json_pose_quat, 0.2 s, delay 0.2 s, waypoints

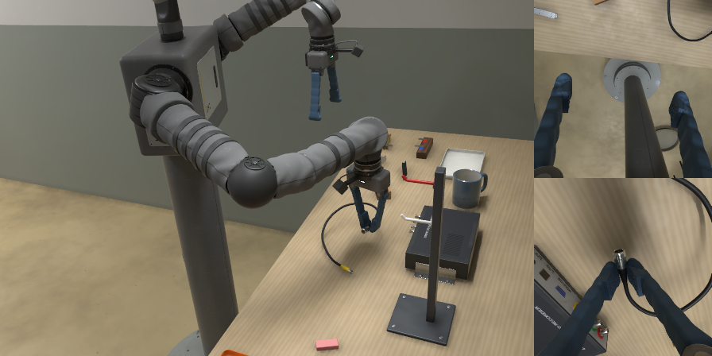R 532 -213 59, 3 4 -100, -83 56 0, 10. L 416 8 293, 0 0 -100, -34 -94 0, 124. Camera 526 -1346 817, -19 86 -47, 98 16 -10
{"right": {"position": [0.532, -0.213, 0.059], "rotation": [0.022, -0.466, 0.884, 0.012], "gripper": 0.010}, "left": {"position": [0.416, 0.008, 0.293], "rotation": [0.000, 0.985, -0.174, 0.000], "gripper": 0.124}}

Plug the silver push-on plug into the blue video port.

{"right": {"position": [0.548, -0.185, 0.059], "rotation": [0.028, -0.730, 0.682, 0.030], "gripper": 0.000}}
